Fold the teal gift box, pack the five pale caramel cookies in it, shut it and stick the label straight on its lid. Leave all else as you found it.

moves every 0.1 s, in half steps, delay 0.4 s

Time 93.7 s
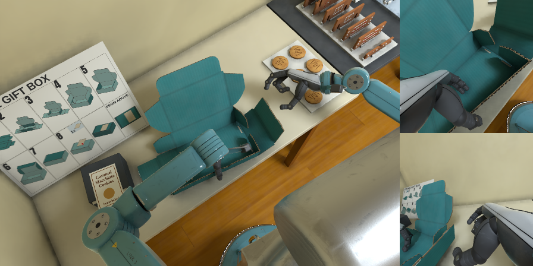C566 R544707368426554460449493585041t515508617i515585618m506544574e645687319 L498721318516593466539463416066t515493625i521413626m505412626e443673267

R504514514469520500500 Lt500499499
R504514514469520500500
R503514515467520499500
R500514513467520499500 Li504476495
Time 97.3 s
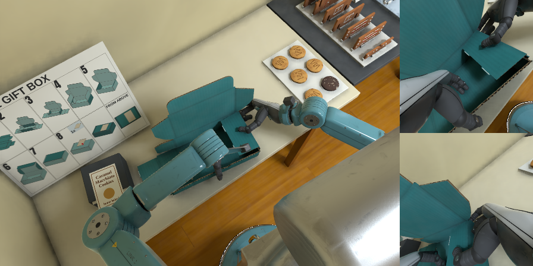C566 R515714352412525460472541587041t515508617i515585618m506544574e627701314 L498721319516593466538463416067t515494624i521412625m504413625e443674267

Ri499498499e505502488
Rt500509501i499491502m500500499
Rt502527501i501473502m500500497 Lm500500501
Rt503541497i502460499
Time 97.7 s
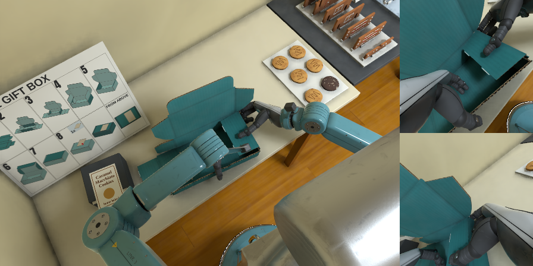C566 R515714350411528465476537590057t513499625i516598626m506544574e627702310 L498721319516593466538463416066t515493624i521412625m504413625e443674267

Rt501532497i501465499m500500497
Rt499517496i501476496m500500497
Rt497499499i501487498m500500497 Lt501499500i502477496
Rt496491501i501494499m500500497
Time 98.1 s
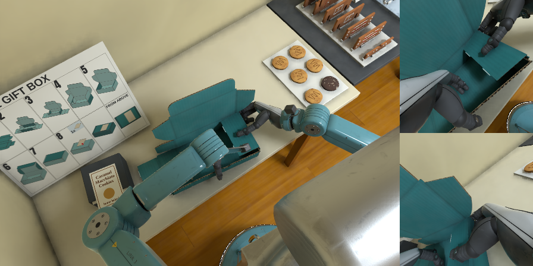C566 R516714350410529466477535591039t517512626i516589628m506544572e628702309 L498721319517593466538463416066t515493624i521413626m504413625e443673267

Rt496486502i500500499m500500497
Rt496484501i500504500m500500497
Rt496486500i499505500m500500497 Li502476496m500499500
Rt497492498i500502499m500501498
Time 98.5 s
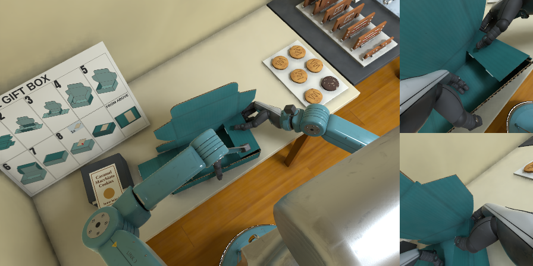C566 R515714350410529466477535591019t520529624i516582627m506544568e627702309 L498721319517593466538462416065t515493624i521414626m504413625e443673267

R500504500
Rt498498499i500500499m500500501 Lt500500501
Rt498498499m500499502 Li502476495
Rt498498498i500501500m500499503
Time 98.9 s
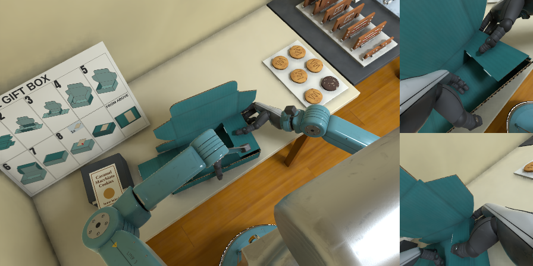C566 R516714349410528466477535591039t518512625i515588627m506544565e628702309 L498721319517593466538462415065t515493624i521414626m504413625e443673267

Rt497498498m500499503
Ri500501500m500500503
Rt497498499m500500503 Lt501499499m500501500
Rm500500503
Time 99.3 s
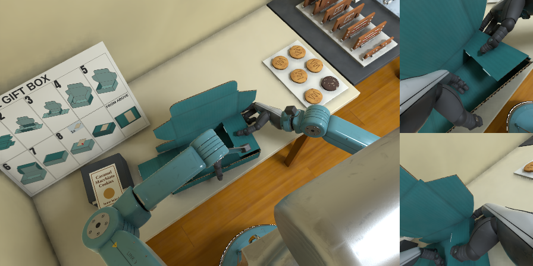C566 R516714349410528466477535591042t518510623i515589626m506544566e628702309 L498721319517593466538462415067t515494625i521413626m504412625e443673267

Rt498494502i500503500
Rt497493503m500500502
Rm500500502 Lt499500500
Rt498495501i500502500m500500503
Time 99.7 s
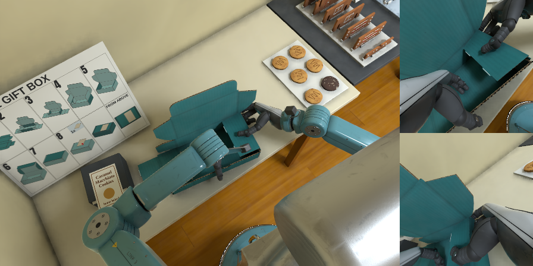C566 R516714349410529466477535591044t518508621i516590626m506543569e628702308 L498721319517593466538462416066t515494625i521413625m504413625e443674267

Rt499496500m500500503 Li502476495
Rt498497500m500501504
Rt497498500m500501504
Rt496499500m500501505 Li502476496m500499500
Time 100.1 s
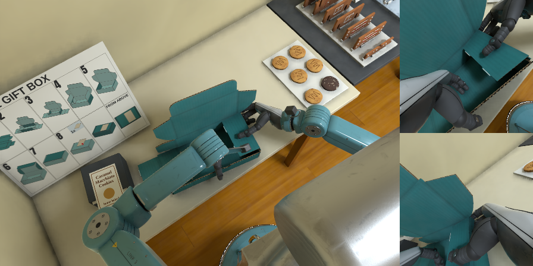C566 R516714349410529466477535591052t517501624i516593626m506543571e628702309 L498721319517593466538462416066t515493624i521413625m504413625e443674267

Rt496499500
Rt496500500m499501505 L498514496
R497504500t496500499 L499500494i502476497m500499501
R498504499t495500499 L499486494i502479496e498488509
Rt495500499 L502474491i501486497e495484509
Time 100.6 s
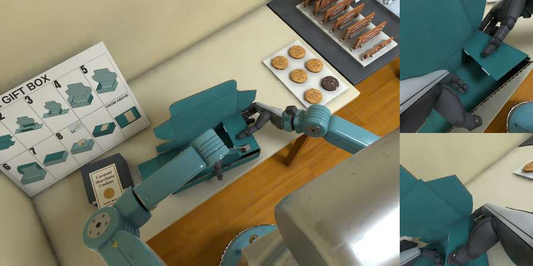C566 R516714349410529466477535591056t517498625i515594626m507543573e628702309 L498721318517593466538462416066t515494624i521413624m504413625e443674267

Rm500501501 L503472490i499506501
Rt496502500 L504484493i498518503
L501496498i498519503m500501499
Rm500500499
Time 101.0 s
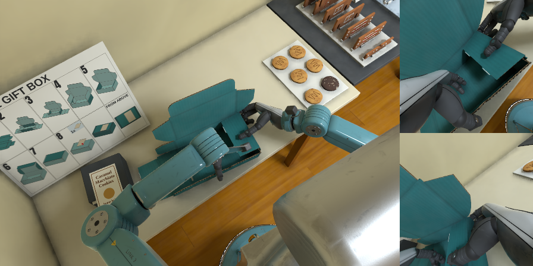C566 R516714349410529466477536591056t516498624i515594626m506544577e628702308 L498718317517592464538460417077t515494624i523392622m504412626e443673267

Li500505501
Rt497502500m501500499 L500500500i500502500
Ri499500499m501500499
Rm500499498 L500500503504500501500t500505500i500496500m500495500
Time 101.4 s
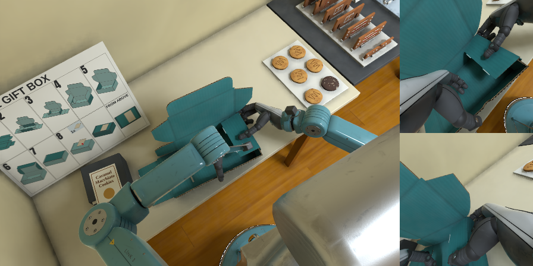C566 R516714349410529466477536591056t515498624i515594626m506544577e628702308 L499715316517591463538459417068t515494624i521409625m504413625e442671268

Rt497503500 L499500504513500503500t500510500i500490500m500490500
L499500507523500503500t501515500i500489501m500485501
L498500509532500505500t501514499i500487499m500485500
Ri501500501 L498500512535500505500
Rt498502501 L498500512536500506500
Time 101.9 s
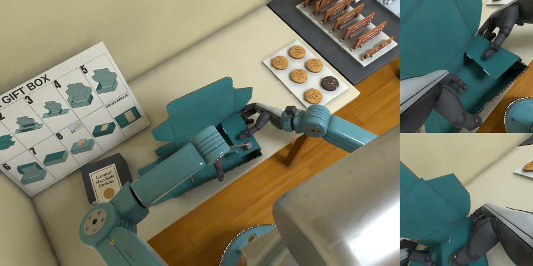C566 R516714349410529466477535591056t514498624i515594625m507544575e628702308 L499715316517591463538460417066t515494624i521412625m504413625e442671268

L501498511536500506500m500499500
Ri500499500 L507494511537498502500
Rt499503500 L515490510537496499500e501516483
L520486511537494496500e506518489
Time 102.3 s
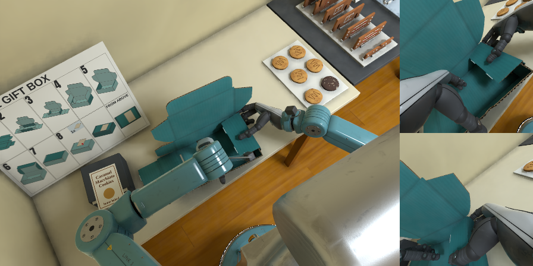C566 R516714349411529466477535591055t514499624i515595625m506543574e628702308 L498715319513598485539480410096t515511623i521396625m504395625e440672264

L525484513537494496500e512524492
L531486513535492495500
L538490513534492494500
Rt499502500 L543494520531494494500
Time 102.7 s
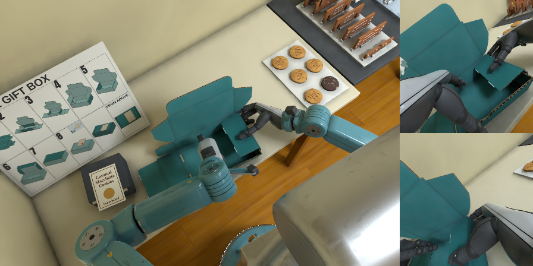C566 R516714349411529466477535591055t514499625i515595625m506543574e628702308 L499714322511599512541507409096t515513623i521395624m504394625e440676259

L544496526522496492500
Ri499498500 L538500529509498489500e531514523
L527506530496502489500e515500523
L512512523484510484500e494488511
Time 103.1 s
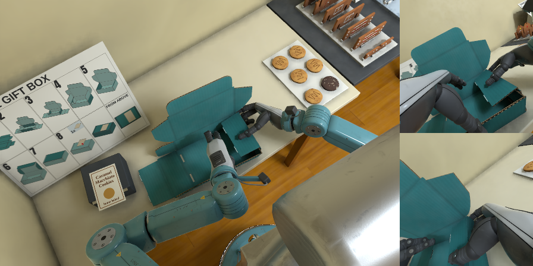C566 R516714349411529466477535591055t515500625i515595625m506543574e628702308 L506710326513591538546528416096t515513623i521395624m504394625e444682258

L500516516478514479500t501498501e477480497
L491516508476514475500
Rt499501500 L489518504478514474500
L490520500484514472500
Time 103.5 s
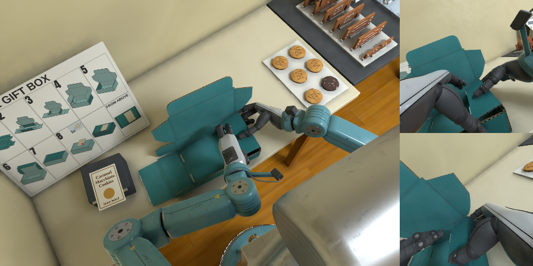C566 R516714349411529466477535591054t515500624i515594625m506543574e628702308 L515710332519587545549531419096t515513623i521395624m504394625e451686262

Rt501499500i500499500 L491522498489514470500
L494524495491514467500t498498500
L494524495493514468500
Rt500499500 L494520495495510475500t495497501
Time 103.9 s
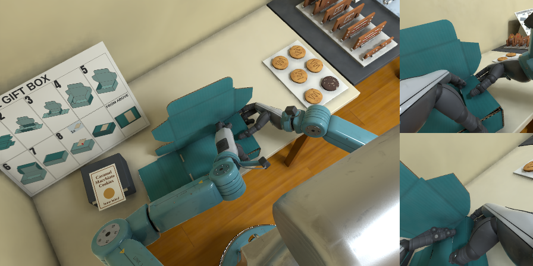C566 R516714349411529466477535591053t514501624i515594625m506543574e628702308 L515713334538588527544509411096t516513623i521395624m504393625e445681260

Ri500499501 L497514497498508483500m500502501
L498510499t496497501
L498508499498502499500
Lt496498500m500502500
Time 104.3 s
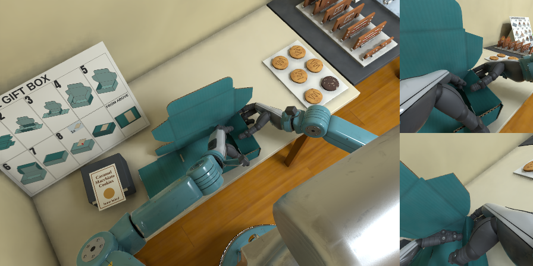C566 R516714349410529466477535591054t515500624i515594625m506543574e628702308 L515717333560578517535493406096t518514622i521395624m504393625e439679253

Ri501498500 Lm500500499
Lt497499500
R498500499m500500501 L498504496500502500500m500499500
R497500497i500498500 L501504493498504499500t499500500
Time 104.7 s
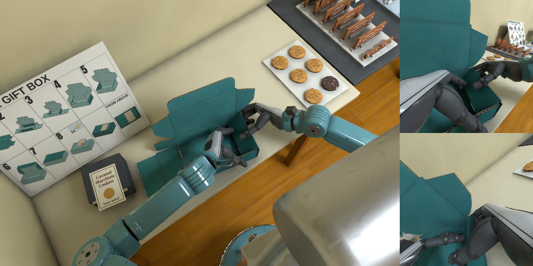C566 R516714349410529466477535591055t515499624i515595626m506543574e628702308 L515718332566573514531490405096t516512623i521394624m504394626e438679251

L504510493493508499500
L508512494490512497500
L510510498493510496500t501500500
Ri500499500 L510506500496506499500
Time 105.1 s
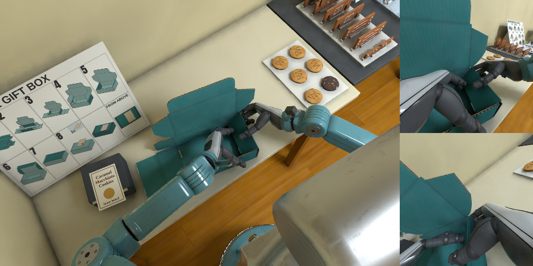C566 R516714349410529466477535591054t515499624i516594625m506543574e628702308 L514718332567573513530490405096t513511623i521394624m504394625e438678251

Rm501501500 L513502503498502499500t501500500
L516500506500498500500t501500500e507504511
Ri499500500 L518498507502498501500t501500500i501502501
L518498507504498501500t501500500
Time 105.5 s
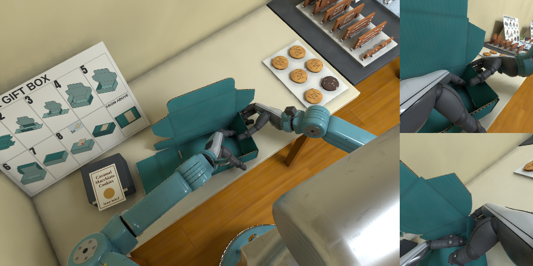C566 R516714349410529466477535591054t515499624i515593625m506543574e628703308 L515720331569573506524485404096t513512623i521393624m504394625e437676252

Rm500500502 L521496507t501500500i503502501
L521496507
L522498508
R494500495i501500500m499500503 L522500505
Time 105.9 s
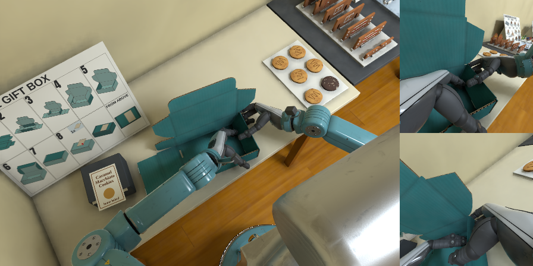C566 R516714349410529466477535591055t515499624i515594625m507544573e628702308 L518720332568573507526485405096t515512623i518394624m504394625e438677254

L522500505500506497500
Rm499499504 L520498504i506500501
L517500501497508497500i509500501
L513500500497510497500
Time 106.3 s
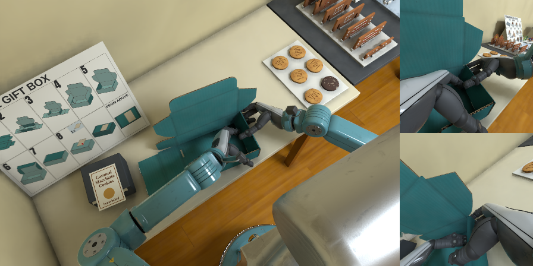C566 R517714350411529466477535591055t515499624i515594625m507544572e629702308 L520720333567573509528486405096t515512623i517395624m504394625e440679256

Rm500499505 L513500500500510497500i508501501
L513500500t499499500i509502501
hold
Li510503501
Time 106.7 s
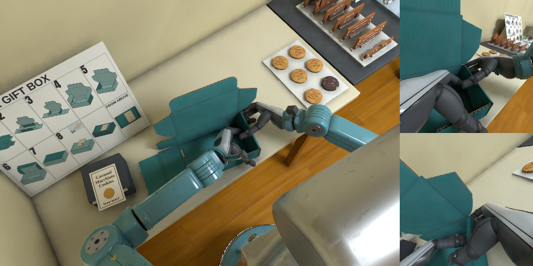C566 R517714350411529466477535591054t515499624i516594625m506543573e629702308 L521720333568573507527483405096t516513623i517393624m504394625e441679257

Rm500500505
Li510503502
Lt500499500i511503502
Rm500501505 Lt500498500i511504502
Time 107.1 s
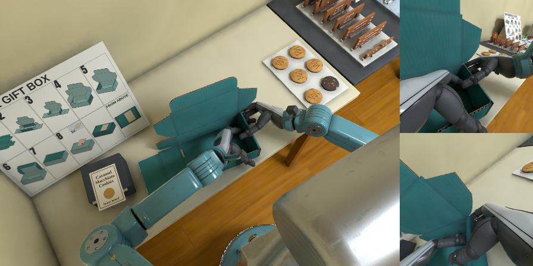C566 R517714350411529466477535591054t515499624i516594625m506543573e629702309 L521720333568573506527483405096t515512623i518393623m504394625e441679257

Lt500497500i512504501
Lt500497500
Lt500497501i512503501m498499500
hold
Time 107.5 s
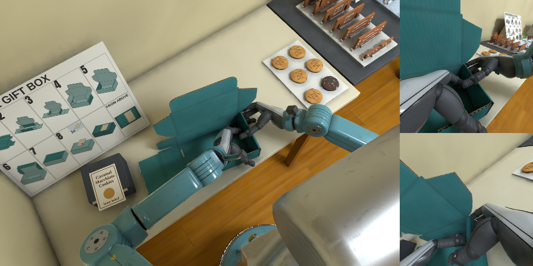C566 R517714350411529466477535591054t515499624i516594625m506543573e629702309 L521720333568573506527483405096t515511623i519394624m505394625e441679257

Lm497498500
hold
hold
Rm500502505 Li512503501m496498499
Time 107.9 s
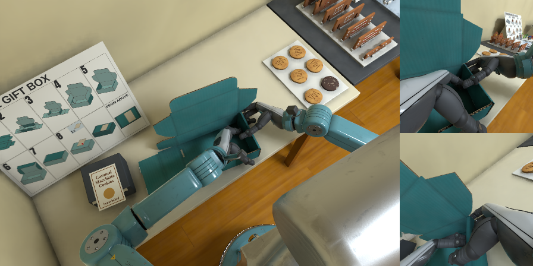C566 R517714350411529466477535591054t515499624i516594625m506543573e629702308 L521720333568573506527483405096t516509623i520395624m506395625e441679257

hold
Lt499499500i512503501
hold
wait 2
Rm499500506 Li512504501
